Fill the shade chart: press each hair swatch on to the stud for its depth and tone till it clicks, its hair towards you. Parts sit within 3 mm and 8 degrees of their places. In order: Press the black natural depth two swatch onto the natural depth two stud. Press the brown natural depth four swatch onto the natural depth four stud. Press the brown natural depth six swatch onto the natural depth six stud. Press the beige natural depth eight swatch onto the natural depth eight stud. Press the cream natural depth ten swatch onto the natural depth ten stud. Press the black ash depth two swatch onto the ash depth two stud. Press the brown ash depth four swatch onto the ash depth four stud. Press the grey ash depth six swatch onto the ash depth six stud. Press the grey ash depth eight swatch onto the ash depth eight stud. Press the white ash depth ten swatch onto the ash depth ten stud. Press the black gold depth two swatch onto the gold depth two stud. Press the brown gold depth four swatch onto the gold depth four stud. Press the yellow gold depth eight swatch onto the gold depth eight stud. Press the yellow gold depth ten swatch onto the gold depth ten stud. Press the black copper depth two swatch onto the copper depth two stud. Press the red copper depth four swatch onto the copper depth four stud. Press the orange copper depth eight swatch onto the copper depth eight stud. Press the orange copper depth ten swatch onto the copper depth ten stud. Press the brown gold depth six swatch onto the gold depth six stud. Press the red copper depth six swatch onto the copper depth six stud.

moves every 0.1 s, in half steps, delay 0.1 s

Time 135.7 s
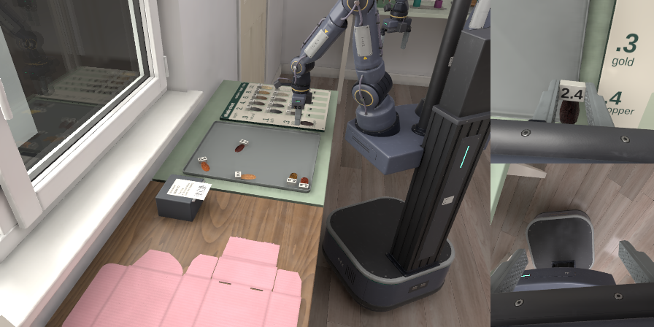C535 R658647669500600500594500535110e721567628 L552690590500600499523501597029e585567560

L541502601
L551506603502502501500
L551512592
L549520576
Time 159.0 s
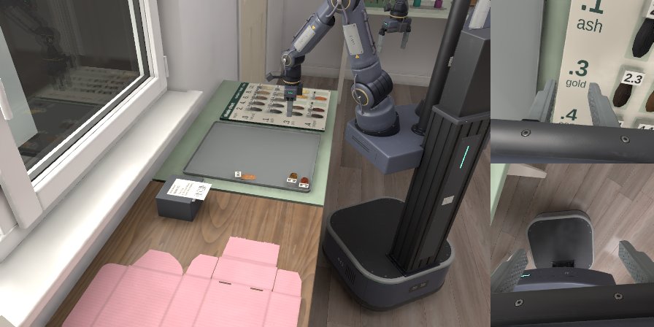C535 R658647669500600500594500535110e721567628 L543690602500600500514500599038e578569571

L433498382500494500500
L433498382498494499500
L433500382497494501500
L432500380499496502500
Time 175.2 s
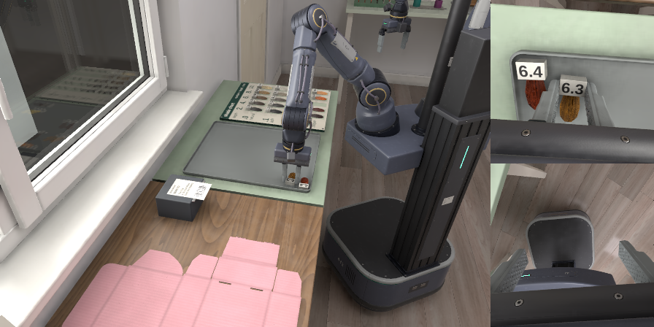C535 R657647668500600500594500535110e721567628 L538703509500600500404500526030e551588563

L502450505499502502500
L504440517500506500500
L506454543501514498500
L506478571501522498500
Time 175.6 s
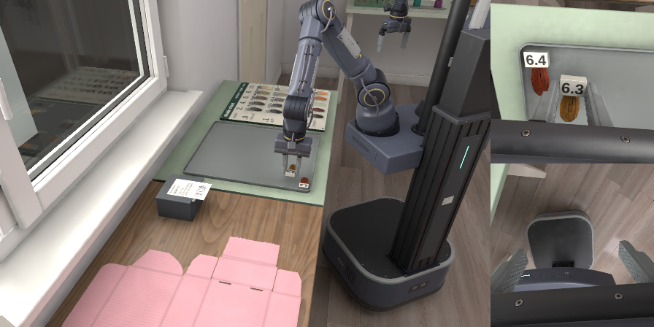C535 R657647668500600500594500535110e721567628 L538693511500600500404500529029e558581566

L507492600500530500500
L510498619500534500500
L513498628500538500500
L512498626500538500500
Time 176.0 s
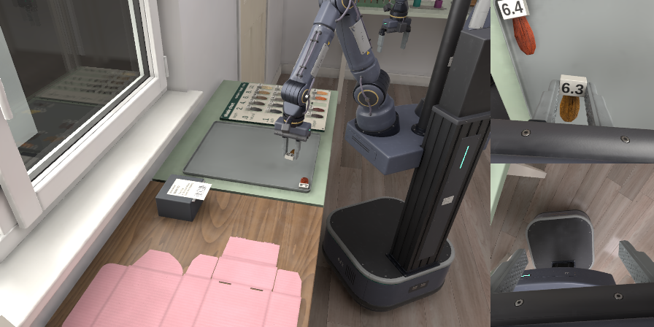C535 R658647669500600500594500535110e721567628 L539690532500600499412500548029e574571568

L513500628502540501500
L513500626503540499500
L513498626501538498500
L515498629500538500500
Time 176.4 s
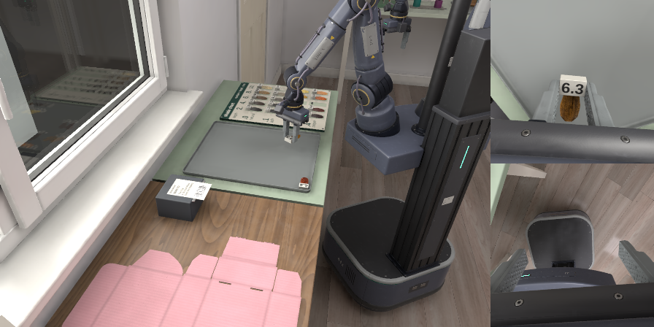C535 R658647668500600500594500535110e721567628 L541690559500600500430500571029e586567559

L516498625502538501500
L517498623502538501500
L518498626500540500500
L519498629501540498500
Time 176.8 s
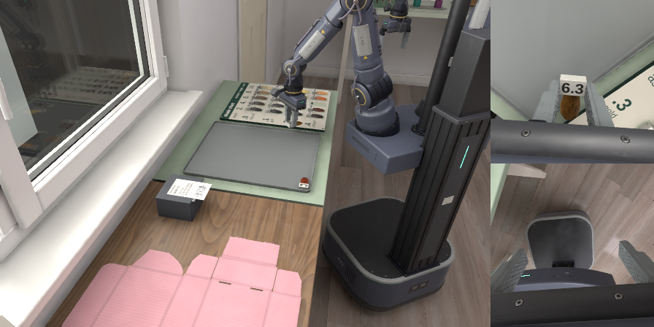C535 R658647669500600500594500535110e721567628 L544690587500600499453500588029e583568563

L519500629503540499500
L519500624503538499500
L521500623502538501500
L522500626500538500500
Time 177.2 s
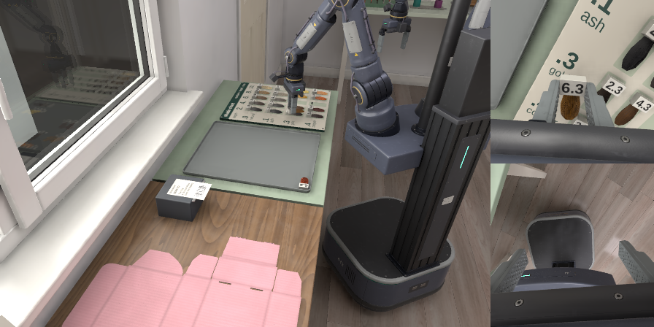C535 R658647669500600500594500535110e721567628 L548690615500600499482501598029e579569579

L521502623501538498500
L522506621503538499500
L522516606502534501500
L516522582502526501500
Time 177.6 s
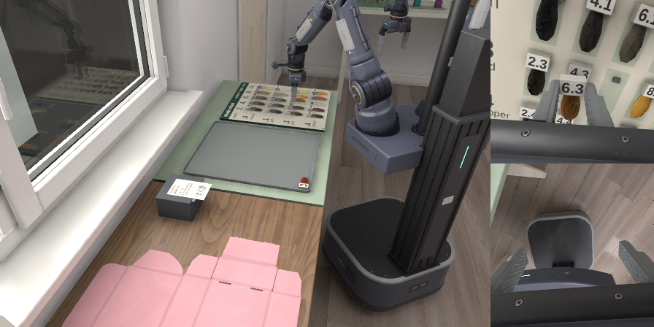C535 R658647669500600500594500535110e721567628 L553691642500600499511501599029e578574597

L510518554502516501500
L505510526500508500500
L503504508
hold
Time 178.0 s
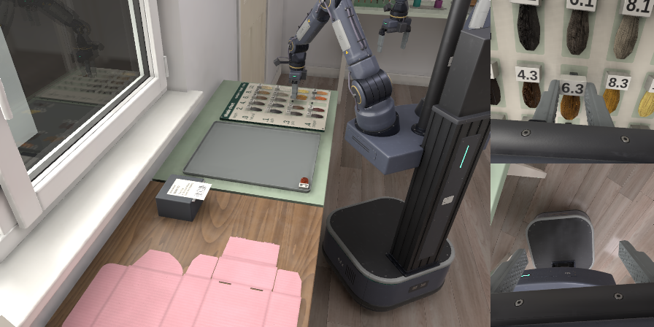C535 R658647669500600500594500535110e721567628 L555695655500600499524501597029e577579607

L499500497
hold
hold
hold
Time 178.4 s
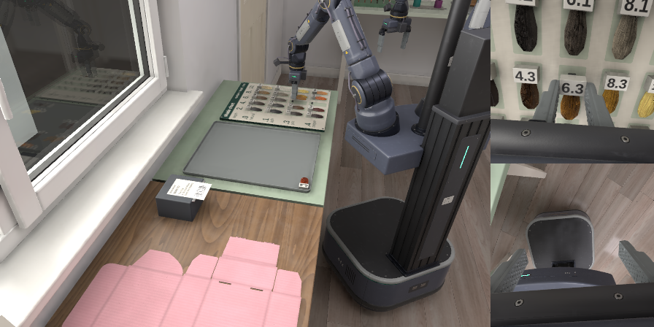C535 R658647669500600500594500535110e721567628 L555696655500600499524501597029e577579607

hold
L500498496
hold
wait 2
L500510500
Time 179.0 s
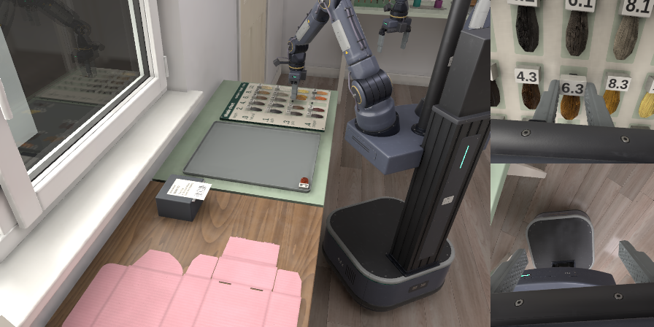C535 R658647669500600500594500535110e721567628 L555695655500600499524501597029e577579607

L498520499502498501500
L498522499
L501516498
L503514499
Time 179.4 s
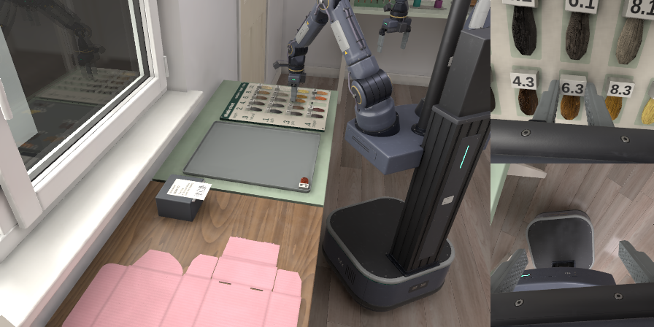C535 R658647669500600500594500535110e721567628 L554699655500600500524500597029e576580609

L503520499
hold
L501520498
hold
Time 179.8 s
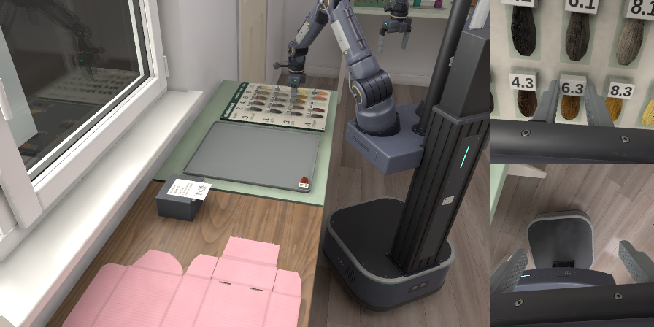C535 R658647668500600500594500535110e721567628 L555699655499600500523500597029e576580610

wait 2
L501516498
L502510496
L502506496
L502506494
hold
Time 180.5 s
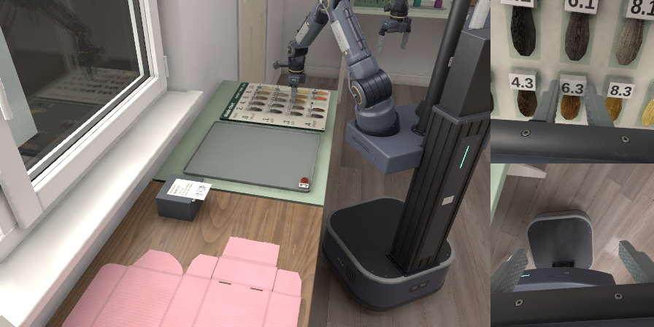C535 R658647669500600500594500535110e721567628 L555699655499600501524500597029e576580609

L502504496
hold
L504504495
hold
L502504494
L500504494
hold
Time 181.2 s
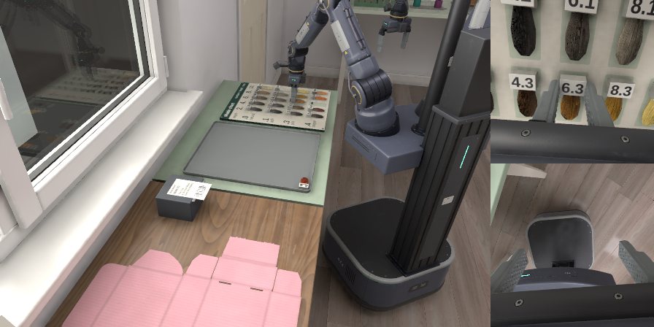C535 R658647669500600500594500535110e721567628 L555699655499600501524500597029e576580609

hold
L500506496498500499500
L499506497
L498504499
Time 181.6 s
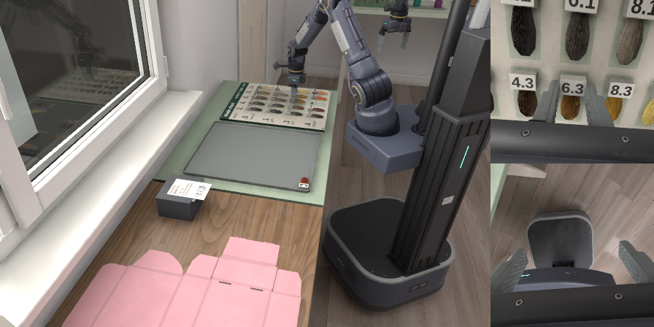C535 R658647669500600500594500535110e721567628 L555699655500600500524500597029e576580609

hold
L503504499
L502506501
L502504501
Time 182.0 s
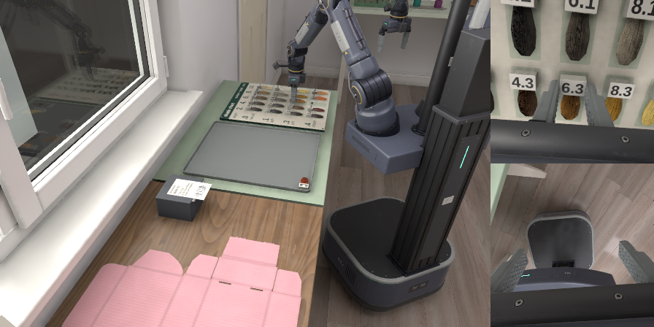C535 R658647669500600500594500535110e721567628 L554699655500600500523500597029e576580609

L504504500
L507504499
hold
L506504496
L507504494
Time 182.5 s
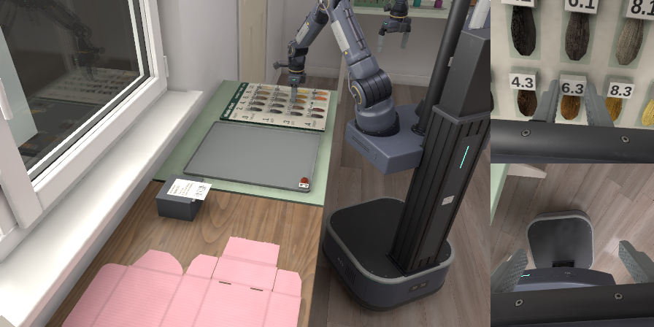C535 R658647669500600500594500535110e721567628 L555699655499600500523500597029e576580609

hold
L502502496
L500502496
L500504496
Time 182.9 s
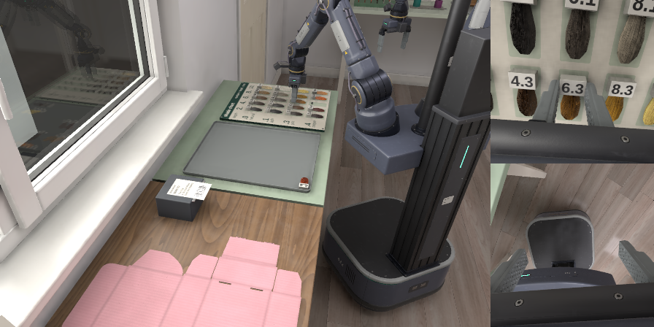C535 R658647669500600500594500535110e721567628 L555700655499600500524500597029e576580609

L502504496
L501504498500500500500
hold
L501506498502502501500
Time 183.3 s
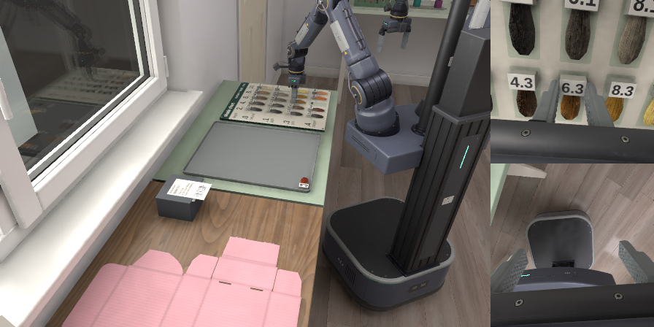C535 R658647669500600500594500535110e721567628 L555700655501600501524499597029e576581609

L501508498
L501508498503500499500
L503506499501500498500
L503506497
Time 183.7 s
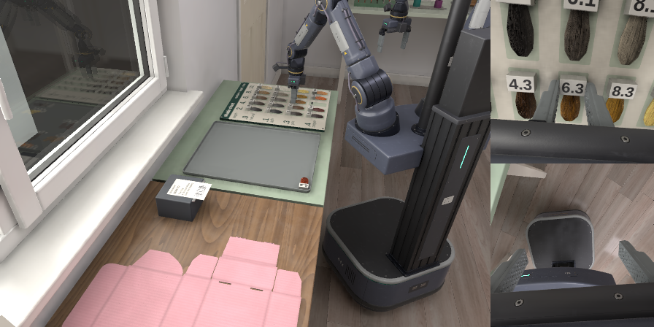C535 R658647669500600500594500535110e721567628 L555701655501600501524499597029e575581609

L503508497501500498500
hold
L503510499
L503510499500500500500
L501500498
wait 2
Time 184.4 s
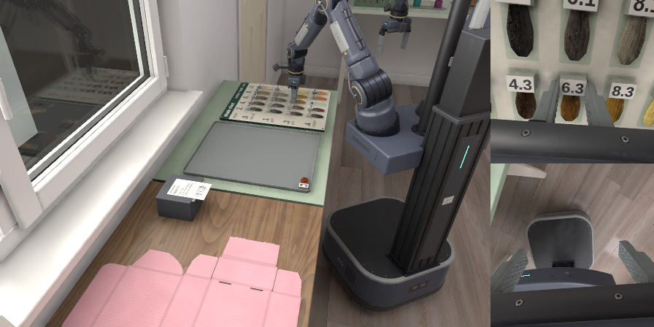C535 R658647669500600500594500535110e721567628 L555701655501600501524498597029e575581609

hold
hold
L500500500500500500515
L500500500500500500509
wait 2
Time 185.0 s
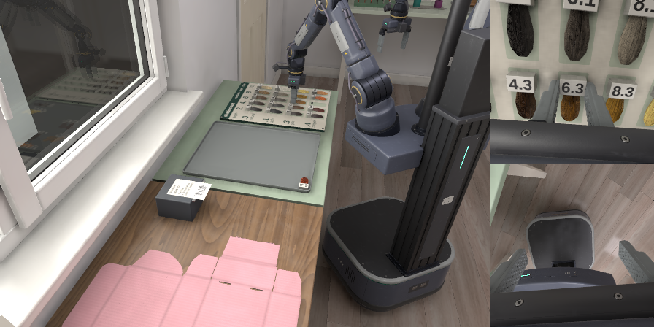C535 R658647669500600500594500535110e721567628 L555701655501600501524498597032e575581609

hold
hold
hold
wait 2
L501488498
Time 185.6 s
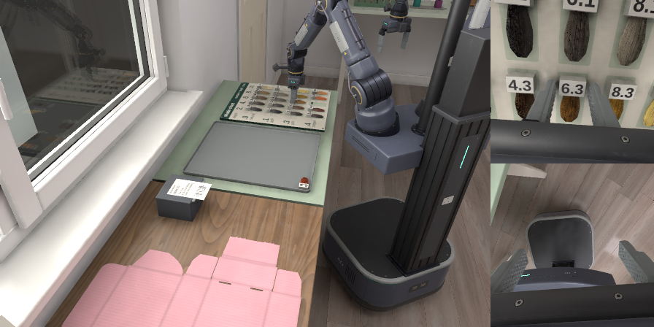C535 R658647669500600500594500535110e721567628 L555701655501600501524498597038e575581609

L501476498
L501460492500498500500
L498450484500496500500
L491458458500488500500
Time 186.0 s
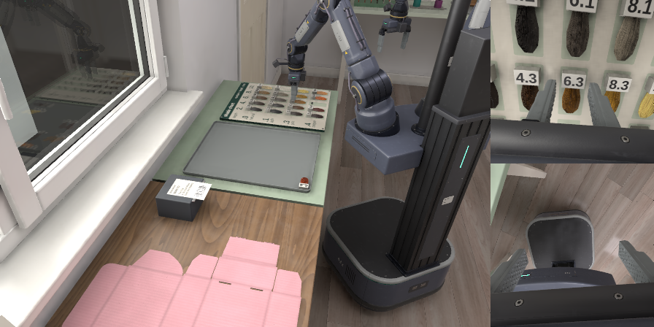C535 R658647669500600500594500535110e721567628 L555695654501600501523498597038e576579606

L486478429500480500500
L480492401498470499500
L475498380498464499500
L476498367500460500500
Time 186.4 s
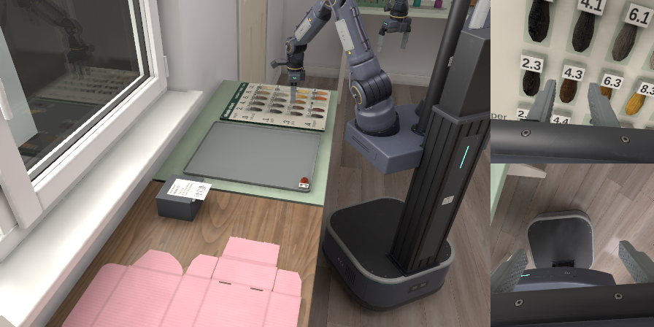C535 R658647669500600500594500535110e721567628 L551690638501600501506499600038e577573594

L478498364500460500500
L480498362498460499500
L482500363497458501500
L486500365497458501500
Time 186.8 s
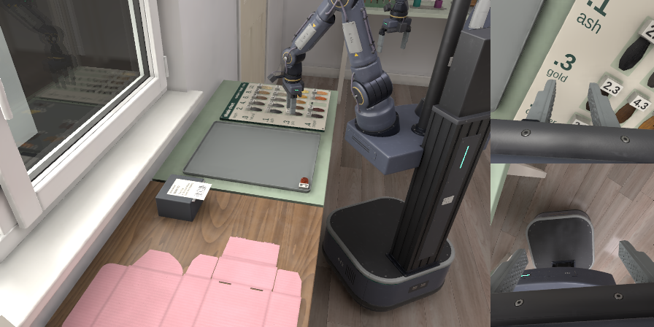C535 R658647669500600500594500535110e721567628 L546690608501600502476499597038e579569576

L490500366498460499500
L491498363498460499500
L491498363497460501500
L494500366497460501500
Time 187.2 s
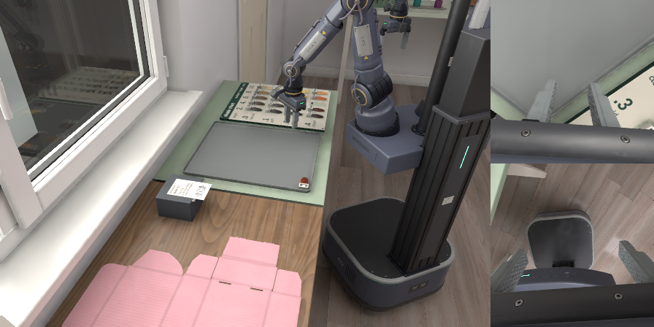C535 R658647669500600500594500535110e721567628 L544690579501600502448499585038e584568561

L497500363498460499500
L499498364498460499500
L501498364497460501500
L503500365497460501500
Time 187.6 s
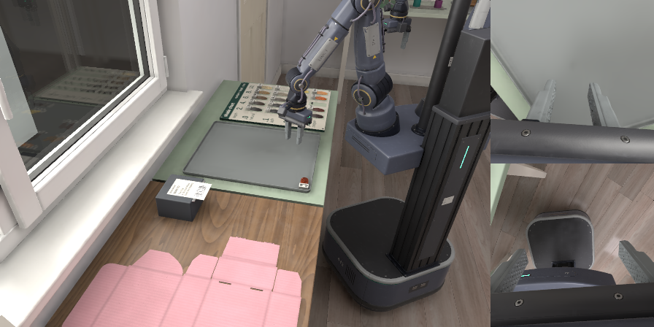C535 R658647669500600500594500535110e721567628 L544690550501600502424499565038e587567558

L505500366498462499500
L507500371498462499500
L510502375497464501500
L512506386497468501500
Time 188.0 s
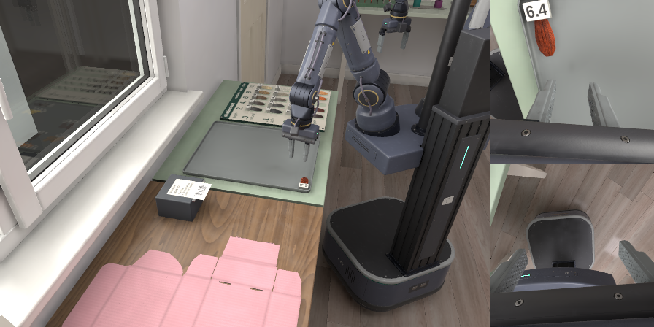C535 R657647669500600500594500535110e721567628 L545690522501600501409500540038e571573568

L514508398497470501500
L510508427499478502500
L507506457500488500500
L504502480500494500500
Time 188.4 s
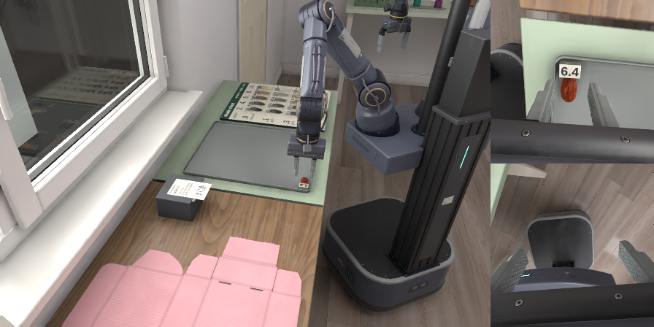C535 R657647668500600500594500535110e721567628 L547692502500600501403500522038e556583563

hold
hold
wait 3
L504498502
hold
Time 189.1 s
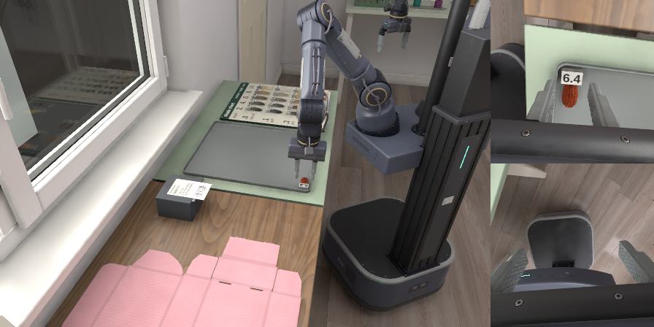C535 R657647668500600500594500535110e721567628 L547692501500600500402500521038e555585561

hold
L502500501
hold
L502502501
L500512500
L500524500
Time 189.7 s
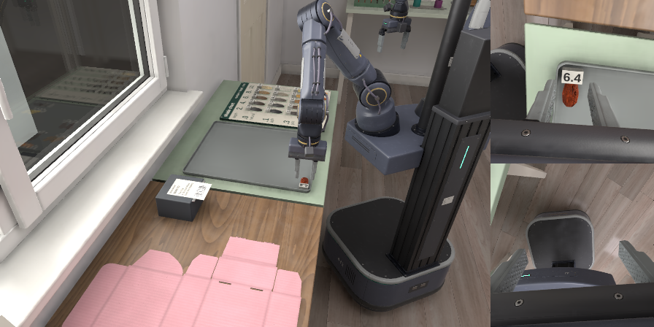C535 R658647668500600500594500535110e721567628 L548693501500600500402500521038e555585561

L501532498
L503532499
L503522499
L500512500
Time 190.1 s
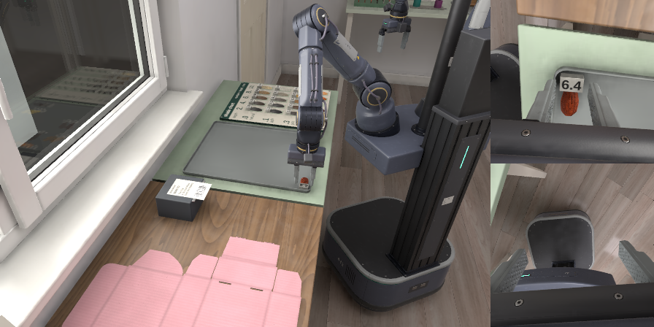C535 R657647668500600500594500535110e721567628 L547699501500600500402500521038e551589560

L488504504
L478502506
L485502505
L496504500
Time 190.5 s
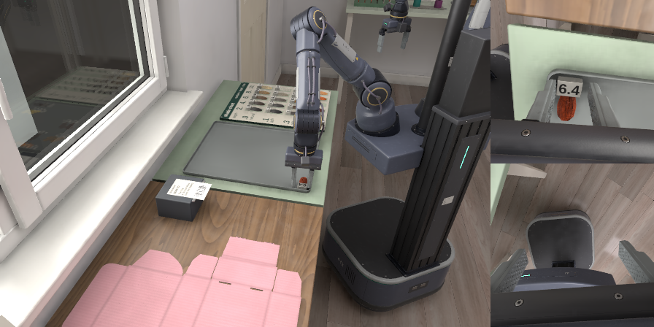C535 R658647668500600500594500535110e721567628 L545701502500600500402500521038e550590560

L501506498
L503508499499500502484
L502506501
hold
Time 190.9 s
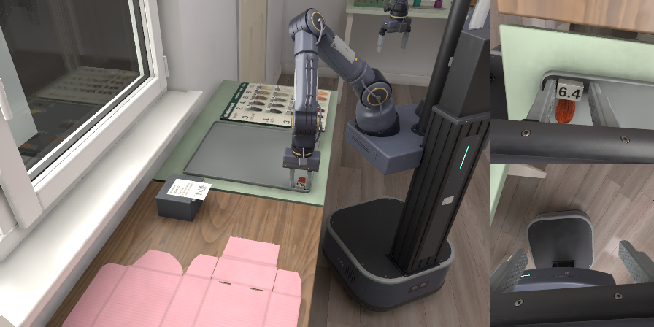C535 R657647668500600500594500535110e721567628 L544703502500600500402500521038e549591559

hold
hold
hold
L503496499
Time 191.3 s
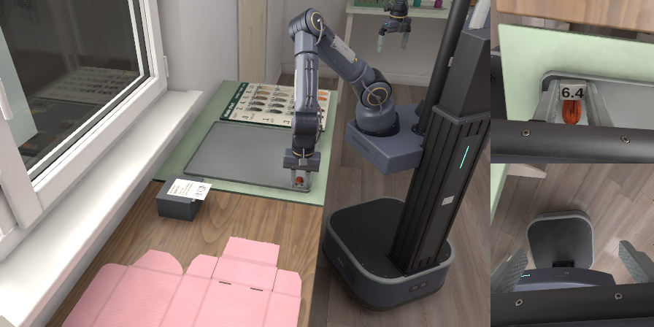C535 R657647668500600500594500535110e721567628 L544703502500600500402500521030e549591559

L503482499
L502466501500500500490
L500450506500502500500
L499442519501506498500e534462529
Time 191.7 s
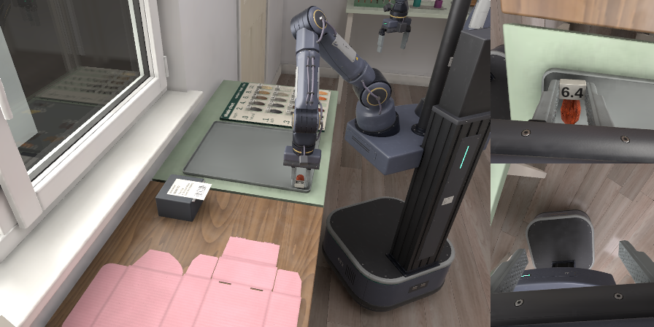C535 R657647668500600500594500535110e721567628 L544699502499600500402500521029e551589560

L496456548500514500500e543456537
L492478579500522500500e556452538
L489492606500530500500
L490498621501534498500
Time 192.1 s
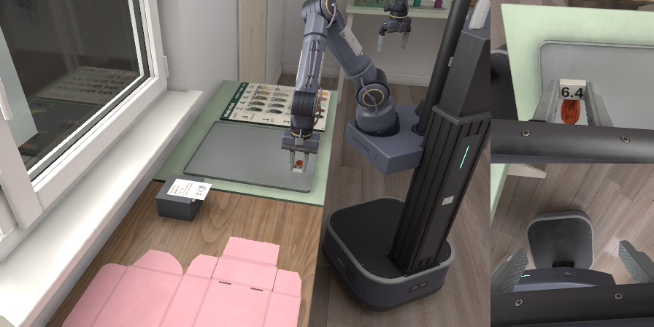C535 R658647668500600500594500535110e721567628 L543690512500600500405500531029e561579568

L494500631501538498500e595448478
L498500637500542500500
L502496633502542501500
L506498634502540501500
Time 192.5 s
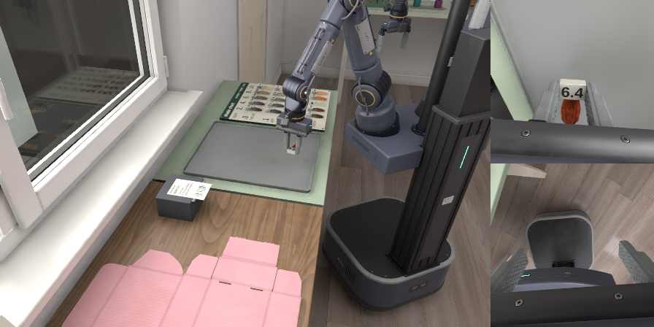C535 R658647669500600500594500535110e721567628 L541690540500600499417501556029e580569565

L512498630500540500500
L518498630500540500500
L524498633500540500500
L527498630503540499500
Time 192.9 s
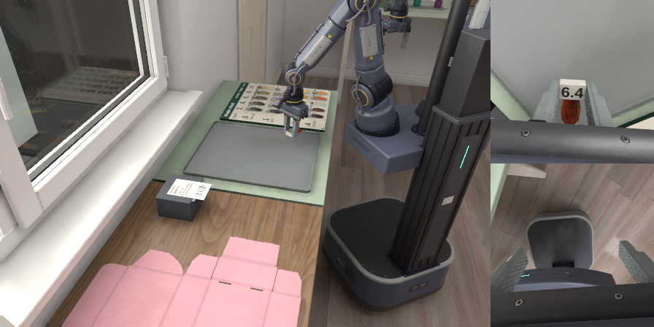C535 R658647669500600500594500535110e721567628 L543690569500600499438501578029e586567558

L531498625503540499500
L538500625501540498500
L543500628500540500500
L548500627502540501500
